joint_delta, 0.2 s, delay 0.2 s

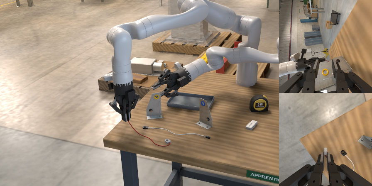R joints 12 67 30 38 -28 79 -78, 751 -278 80, 1 0 -100, -99 -11 -1, 7. L joints 89 95 76 33 0 51 3, 546 -360 94, 97 -5 -25, -25 12 -96, 35. Camera 1287 837 758, -43 -79 -43, -86 50 -7

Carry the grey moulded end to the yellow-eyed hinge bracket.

R554407536560501548438493 L500500500501500499500500
